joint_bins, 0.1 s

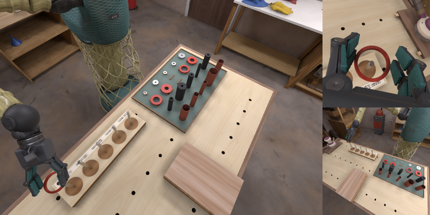R joints 141 67 22 103 -124 -42 -107, 816 -617 1105, 68 -26 -69, -36 -93 0, 70. Torso joints 740. Base. Camera 1072 -383 1697, -37 35 -86, 63 78 4

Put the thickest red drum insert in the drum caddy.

122 127 128 127 122 131 135 138 128 128 128 128
